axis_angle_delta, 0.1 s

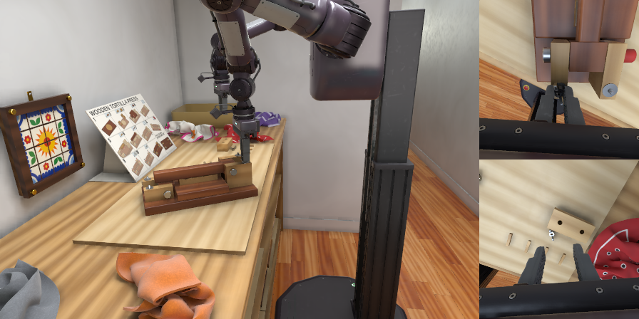R 496 -333 1009, 0 0 -100, 47 -88 0, 38. L 335 113 951, 0 0 -100, 40 -92 0, 12. Base. Camera 176 1091 1279, 17 -93 -32, -99 -16 -4

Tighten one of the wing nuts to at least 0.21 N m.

right rotation: -0.72 -0.60 -0.34 0.1
left position: 0.0 0.0 0.0; rotation: 0.01 0.01 -1.00 10.4; gripper: 3.8
base: 0.0 0.0 0.0
